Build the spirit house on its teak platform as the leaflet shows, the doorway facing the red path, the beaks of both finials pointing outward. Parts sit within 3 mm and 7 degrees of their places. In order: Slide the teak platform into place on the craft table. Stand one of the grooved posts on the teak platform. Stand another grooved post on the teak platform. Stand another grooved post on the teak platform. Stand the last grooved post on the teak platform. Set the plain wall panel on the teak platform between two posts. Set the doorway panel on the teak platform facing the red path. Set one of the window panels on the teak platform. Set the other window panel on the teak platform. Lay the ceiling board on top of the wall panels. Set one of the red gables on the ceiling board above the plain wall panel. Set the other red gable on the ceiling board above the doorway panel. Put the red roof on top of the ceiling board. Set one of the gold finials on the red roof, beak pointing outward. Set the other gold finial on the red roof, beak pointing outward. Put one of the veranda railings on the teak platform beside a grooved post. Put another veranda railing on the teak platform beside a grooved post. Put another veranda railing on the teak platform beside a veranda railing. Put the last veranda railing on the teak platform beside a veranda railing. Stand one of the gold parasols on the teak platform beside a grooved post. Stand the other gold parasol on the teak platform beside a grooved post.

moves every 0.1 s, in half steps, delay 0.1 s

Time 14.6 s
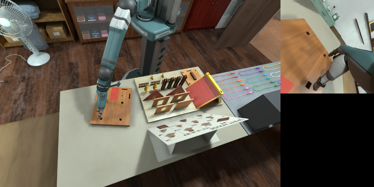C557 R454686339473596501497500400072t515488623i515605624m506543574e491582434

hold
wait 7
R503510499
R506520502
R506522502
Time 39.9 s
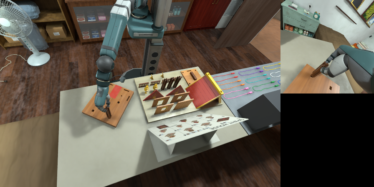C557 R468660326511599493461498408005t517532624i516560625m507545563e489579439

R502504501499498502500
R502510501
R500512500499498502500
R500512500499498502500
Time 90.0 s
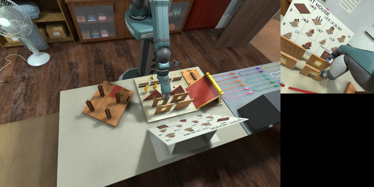C557 R560660353509600501516499401022t515521624i515572626m506544574e528553447

R497500501 B488499549
R497500501 B491499536
B494500520
R497500501
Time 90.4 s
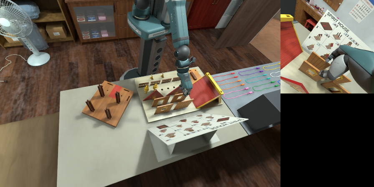C557 R582660360508600502528499404022t515521624i515572626m506544574e540553450

R496500499
hold
hold
hold
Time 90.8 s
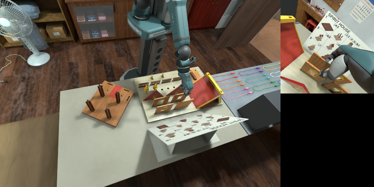C557 R582660360508600502527499404022t515521624i515572626m506544574e539553450

R509502482t500505500i500494500
R520504463
R528514451i500494500
R529524452t500504500
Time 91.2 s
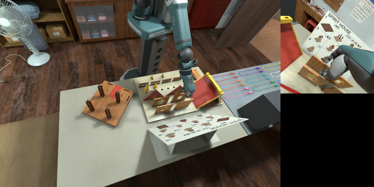C557 R585661353508600502527500404015t516526624i515567626m506544574e541560446

R518534469500500500500i500495499
R507538490500500500500i500499500
R500536500
R499530502
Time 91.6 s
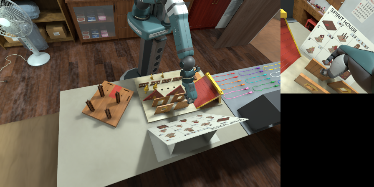C557 R588670349508600503528500404011t516528624i515565626m506544574e543568442

R500518500
hold
R499500502
hold
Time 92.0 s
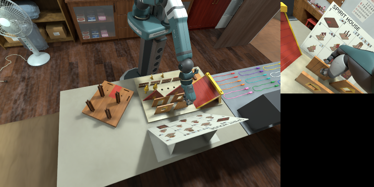C557 R588671349509600502528500404011t516528624i515565626m506544574e544570442

hold
hold
R496500499t499504500i500494500
R491500499
Rt499504500i500493500
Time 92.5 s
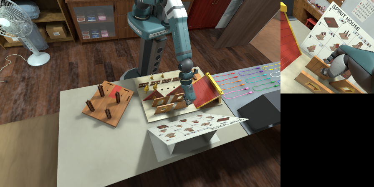C557 R587671349508600502527500404006t515531624i516560626m506544574e543569442

Rt500504500i501493500
R500500500t500504500i501493500
Rt500504500i501493499
Rt500504500
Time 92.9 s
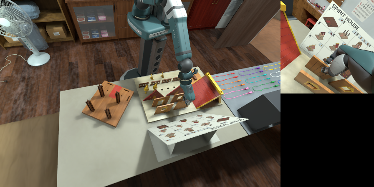C557 R587671349508600502527500404000t515535625i516553626m506544574e543569442

R500498500t500501500
R500482500t501505498i501494498m500500499
R500464500t501508497i502491497m500500497
R499446502
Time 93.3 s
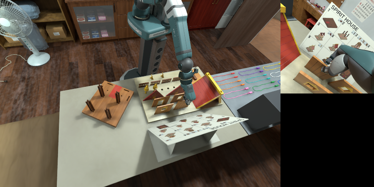C557 R587666349508600502527500404000t515536624i517552626m506544572e543567443

R499432502i501491497m500500497
R500416500502500501500t501508498m500500497
R498402499m500500497
R491398499500502500500m500500497
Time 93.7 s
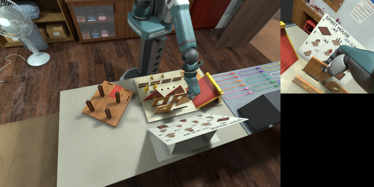C557 R586650349508600503527500404000t515536624i516552626m506544569e541558447

R478402497500504500500
R450426493500508500500m500500497
R421454486500512500500
R404480482500514500500m500500497
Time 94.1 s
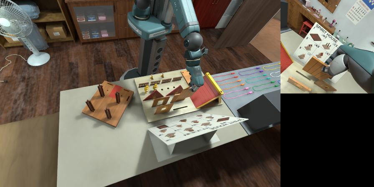C557 R576634347508600502522500402000t515536624i516552626m506544566e535550451

R400496481500516500500
R401502482500516500500
R412502485500514500500i501492497m500501498
R430502487499510502500
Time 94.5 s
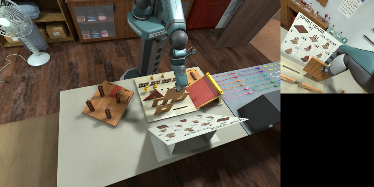C557 R556634343509600501510500401000t515536624i516552626m506544564e527548451

R450502493499508502500
R473500497500504500500
hold
hold
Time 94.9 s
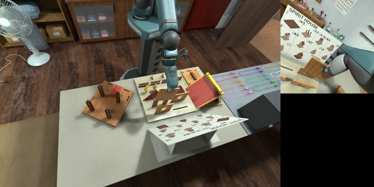C557 R549634342508600500507500400000t515536624i516552626m506545562e525547451

hold
B500500495
B499500481
R497500501 B499500463
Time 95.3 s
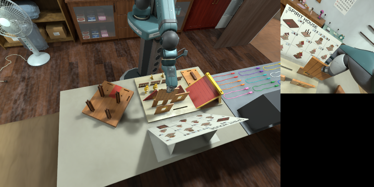C557 R543634342508600500503500400000t515536624i516552626m506545562e523547451

B498500450
R496498499 B498500445
B498500450
B499500463
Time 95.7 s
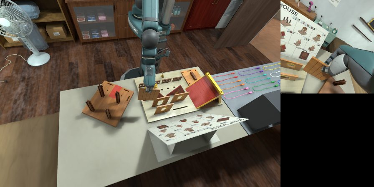C557 R517634341508600499489500401000t515536624i516552626m506545562e513547453

R502500501 B500500483
R504500501
hold
hold
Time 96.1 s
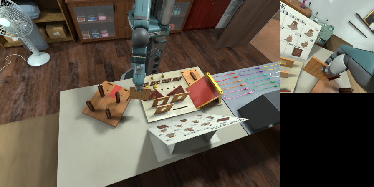C557 R512634342508600498486500401000t515536624i516552626m506545562e511547453

hold
hold
hold
R476496496500504500500
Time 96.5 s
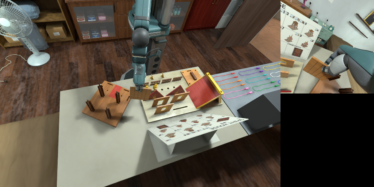C557 R512634342508600498486500401000t515536624i516552626m506545562e511547453

R450494493498508499500
R426492489498512499500
R411488486498516499500
R403486483498516499500t502509498i501493498
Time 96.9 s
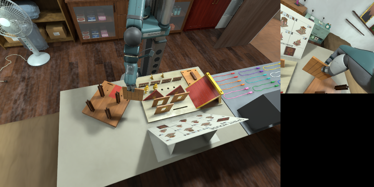C557 R495632339509600497476499403000t515536624i516552626m506545562e505549452

R397488485497516501500
R396488484496518499500
R396488484496518499500
R396486484497516501500
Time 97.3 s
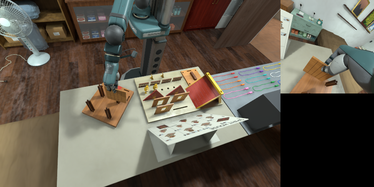C557 R473629335509599493463497407000t515536625i516553626m506545562e497554450

R397490485497514501500
R405502487497514501500
R418514489497512501500
R451526494
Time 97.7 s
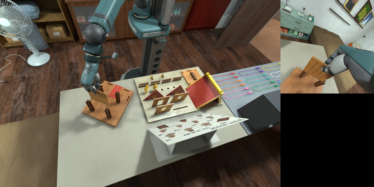C557 R455630332508599491455496411000t515536625i516553626m506545562e489563446

R484530499500502500500
R497520501
R499508502
hold
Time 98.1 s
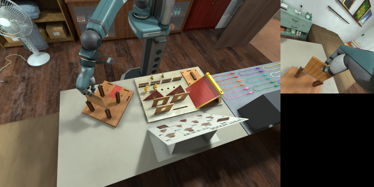C557 R453634332508599491454496411000t515536625i516553626m506545562e488565445

hold
hold
R503500499499498502500
R506502499496498502500
R504506501496498502500
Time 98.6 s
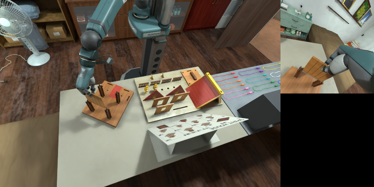C557 R454635331507599491455495411000t515536625i516553626m506545562e488565446

R503510502
R502510501
R500512500
R500512500
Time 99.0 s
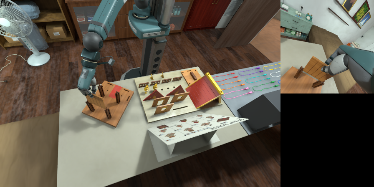C557 R454637331507599490456494411000t515536625i516553626m506545562e488565445

R500510500
hold
R500502500
hold
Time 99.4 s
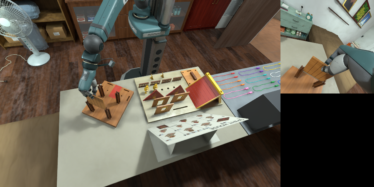C557 R454638331507599490456494411000t515536625i516553626m506545562e488565445

hold
hold
R501514503
R501532503
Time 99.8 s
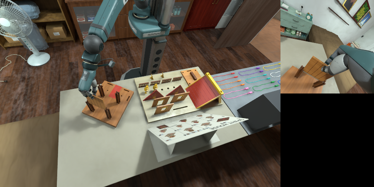C557 R454640332507599489456493411000t515536625i516553626m506545562e488566445

R499540502
R498540499499498502500
R499544502
R499548502
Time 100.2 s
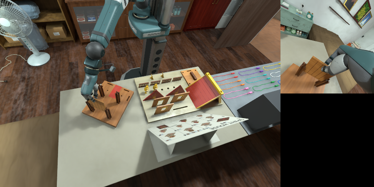C557 R454650332506599489457493410000t515536625i516553626m506545562e487569443

R499552502
R500552500
R500548500
R499540502
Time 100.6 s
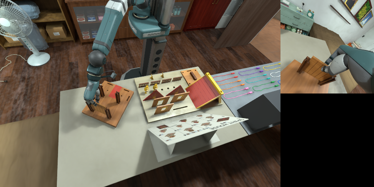C557 R454660332506599489456493410000t515536625i516553626m506545562e487575441

R499530502
R500520500
R500512500
R500504500
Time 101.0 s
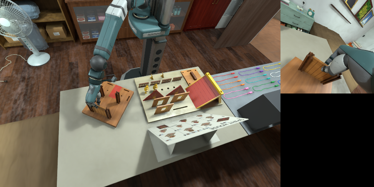C557 R454666332506599489456493410000t515536625i516553626m506545562e486578440

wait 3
Rt501504499i501496499
Rt501500500i500501500
Rt500498500i500502500
Rt500496500i499504500
Rt500490500i498515500m500499503
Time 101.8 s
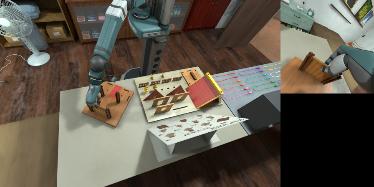C557 R454666332506599489456493410001t515533625i516553626m506545562e486578440

Rt500489499i498519499m500499507
Rt500494499i498515499m500499506
Rt500501500i500504499m500500503
Ri500498500m500499504
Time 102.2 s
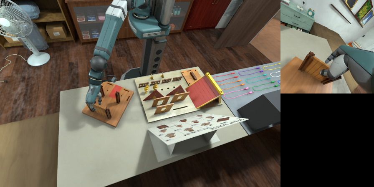C557 R454666332506599489456493410015t515526624i515569625m506544569e486578440

Ri500496500
R499490502m500499504
R499472502i500498500m500500502
R506458502m500501502
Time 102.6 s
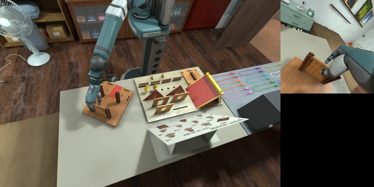C557 R454662332506599489456493410011t515528625i515566626m506542573e486576441

R514454504502498501500
R538462508502492501500
R572480514503486502500m500501501
R597496521504482505500
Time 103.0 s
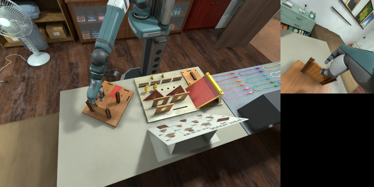C557 R465655334505599491463494407012t515528625i515565626m506543574e490568443

R604502524504478505500
R607504523504478505500
R608504521505478503500
R608504521505478503500
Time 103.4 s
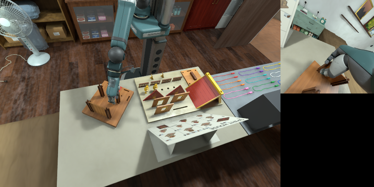C557 R488656339502600494480495402012t515528625i515565626m506544574e500560445

R609504524504478505500
R609502524502478504500
R610502523502478504500
R610504523502476504500
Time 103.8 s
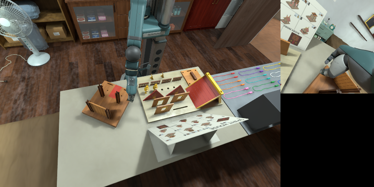C557 R508657344500600496495496400012t515528625i515565626m506544574e509555447

R610506523504476505500
R607504523504476505500
R607502523502476504500
R605504522502476504500
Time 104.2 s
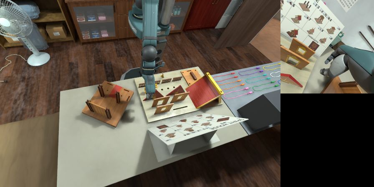C557 R531658349497600498514498401012t515528625i515565626m506544574e519553449

R601506521502478504500
R580512517501482503500
R550520512501488503500
R524520507
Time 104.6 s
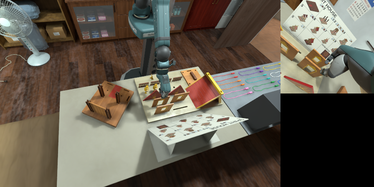C557 R548661352494600498528500404012t515528625i515565626m506544574e526554449

R511510502
R503504502
hold
hold
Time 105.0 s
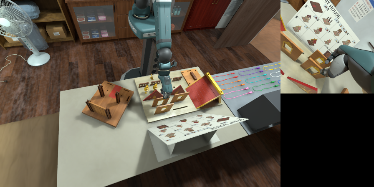C557 R549662353494600498528500404012t515528625i515565626m506544574e527555448

hold
R500520500
R501538498501502498500
R501542498
R500534500
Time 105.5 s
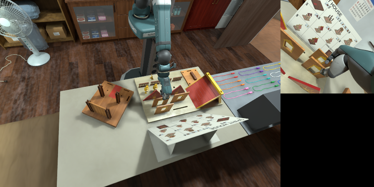C557 R549668352495600499527500404012t515528625i515565626m506544574e527559446

R500520500
hold
hold
hold
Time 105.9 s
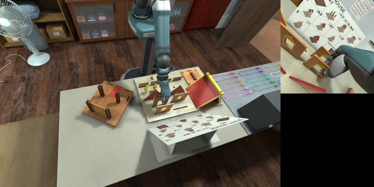C557 R549671352495600499527500404012t515528625i515565626m506544574e527561445

R499500502
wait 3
Rt500506500i500495500
hold
Rt500506500i501494500
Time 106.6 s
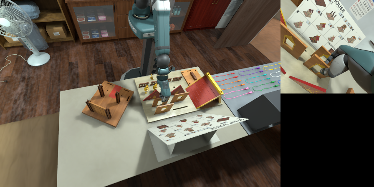C557 R549672352495600499527500404006t515532625i515562626m506544574e527561445

Rt500506500i501494500
Rt500506500i501494500
Rt500506500i501494500
Rt500506500i501494500
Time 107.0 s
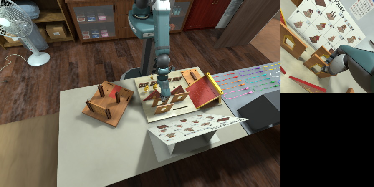C557 R549672352495600499527500404000t515537625i516556626m506544574e527561445

Rt500504499i500496499
Rt501507497i501493497m500500498
Rt501509496i501491496m500500497
R500490500t501511496m500500497
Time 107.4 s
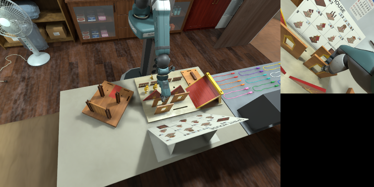C557 R549672352495600499527500404000t515538625i516555626m506544573e527561445

R500472500i502490497m500500497
R488460499500502500500m500500497
R466456497500506500500
R442454493500510500500t501510497m500500497
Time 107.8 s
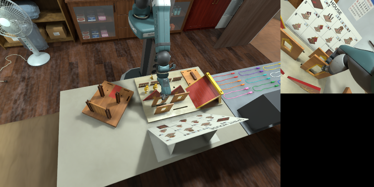C557 R546664352495600499525500403000t515539624i517555626m506544569e525556447

R421452488500512500500
R408450487500514500500m500500497
R405450487500516500500
R403450486500516500500m500500497
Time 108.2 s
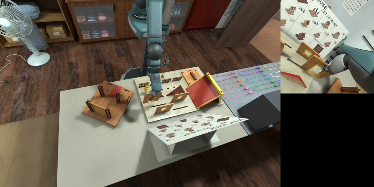C557 R525652349495600499512500401000t515539625i517555626m507544566e517551450

R402448485500516500500
R405450487502514501500
R411454489501512503500t502510497m500501498
R425462491499512502500
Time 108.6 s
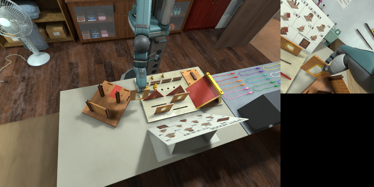C557 R506642346494600500502500400000t515539625i517555626m507545563e510548453

R444472494500510500500
R466482497
R484492499
hold
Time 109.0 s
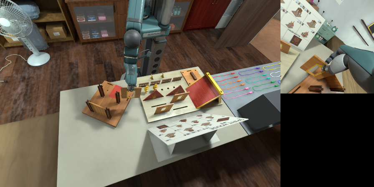C557 R500639346494600500499500400000t515539625i517555626m507545562e507547453

hold
hold
hold
R482490495497504501500
R462478492494508498500
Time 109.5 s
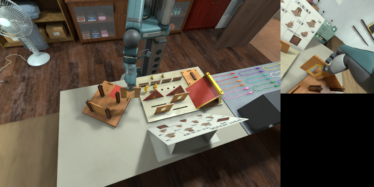C557 R499639345494600500498500400000t515539625i517555626m507545562e506547454

R442468490493512500500
R431464488491514499500
R430464487491514499500
R434466487493512500500
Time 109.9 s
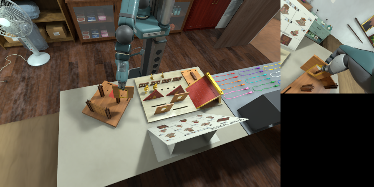C557 R486632343495600495489494401000t515539625i517555626m507545562e501546455

R448472492494510501500
R463482495496506499500
R481490497497504501500
R493498500
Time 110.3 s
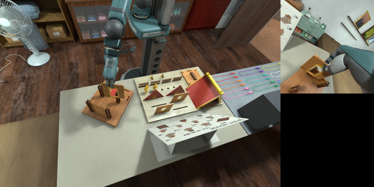C557 R476626340495599491483490402000t515539625i517555626m507545562e499547455

hold
hold
B499500499
B492500494
